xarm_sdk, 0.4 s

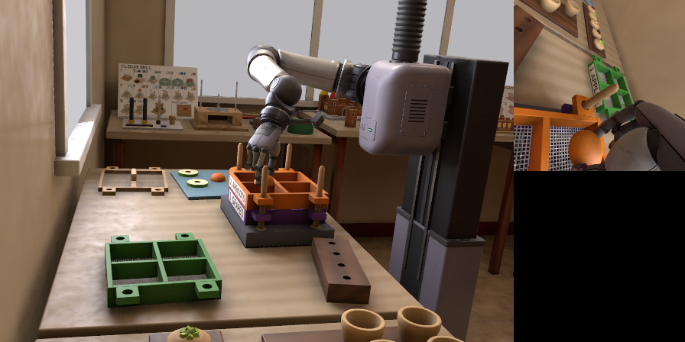R 407 128 124, 0 0 -100, 67 74 0, 23, tips 13 14 104, 13 62 105, 5 37 57, -8 35 51. Base. Camera 686 1181 420, -23 -94 -25, -97 22 7
arm.set_servo_cartesian([407.5, 128.4, 123.6, 179.9, 0.0, 137.6])
arm.set_gripper_position(240)
arm.move_thumb(13.0, 13.9, 104.5)
arm.move_index(12.9, 62.1, 105.3)
arm.move_middle(5.1, 36.5, 56.7)
arm.move_ring(-8.3, 34.7, 50.6)
base.move(0.0, 0.0, 0.0)

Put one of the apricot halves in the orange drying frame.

arm.set_servo_cartesian([407.4, 127.4, 116.6, 179.9, 0.0, 137.6])
arm.set_gripper_position(86)
arm.move_thumb(12.8, 18.7, 103.8)
arm.move_index(13.5, 57.1, 104.7)
arm.move_middle(5.1, 36.5, 57.4)
arm.move_ring(-8.2, 34.7, 50.5)
base.move(-0.1, 0.0, 0.0)
